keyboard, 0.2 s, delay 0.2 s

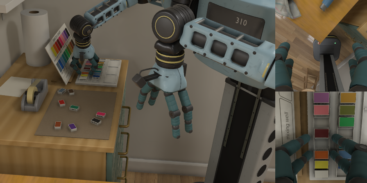R -185 614 1249, 1 95 31, 100 0 -3, 39, tips 19 -27 131, 19 27 131, -19 25 130, -19 -25 130. L 84 420 630, 0 100 0, -59 0 81, 112, tips 19 66 131, 19 -66 131, -19 -66 131, -19 66 131. Base. Camera 1446, 3 49 87, 100 -6 0

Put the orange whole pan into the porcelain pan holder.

R> r16 s4
